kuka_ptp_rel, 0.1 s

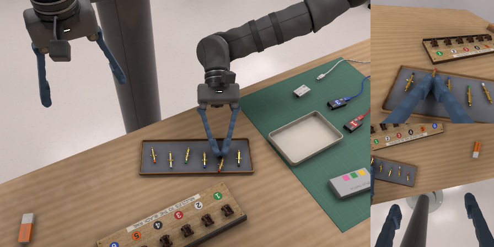R joints 94 38 -80 123 -123 123 -145, 400 -115 249, 0 0 -100, 16 -99 0, 124. L joints 66 48 -123 132 5 -90 -46, 459 147 23, 84 -20 -50, -23 -97 0, 0. Camera 880 -40 697, -61 15 -78, 25 97 -1

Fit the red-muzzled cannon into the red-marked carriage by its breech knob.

L: PTP_REL {A1 0.34, A2 0.15, A3 -0.07, A4 -0.25, A5 -0.07, A6 0.62, A7 -0.12}
L: GRIP(0.4)
